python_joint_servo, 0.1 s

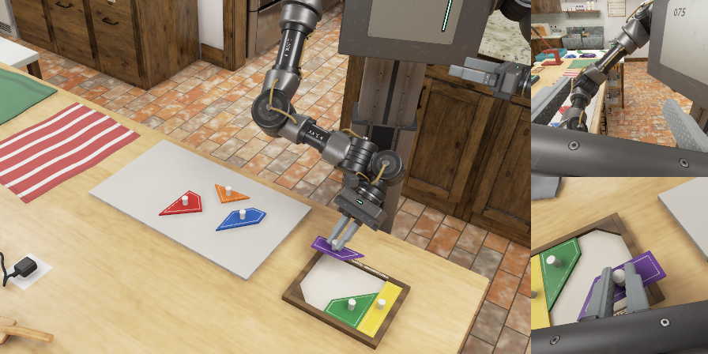R joints 48 12 -81 87 6 -103 -81, 597 -119 80, 60 -47 -65, -61 -79 1, 14. L joints 48 39 -25 122 -61 44 -122, 367 100 435, -41 -91 -7, -88 41 -25, 110. Torso joints 925. Camera 1509 -152 1006, -76 -11 -64, -17 98 3
right.servo_j([0.830, 0.208, -1.405, 1.518, 0.113, -1.804, -1.421])
right.gripper.move(0.014)
left.servo_j([0.837, 0.686, -0.433, 2.135, -1.056, 0.765, -2.135])
left.gripper.move(0.110)
torso.move(0.925)

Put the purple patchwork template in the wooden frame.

right.servo_j([0.825, 0.138, -1.419, 1.391, 0.121, -1.764, -1.380])
right.gripper.move(0.000)
left.servo_j([0.837, 0.683, -0.434, 2.136, -1.056, 0.762, -2.133])
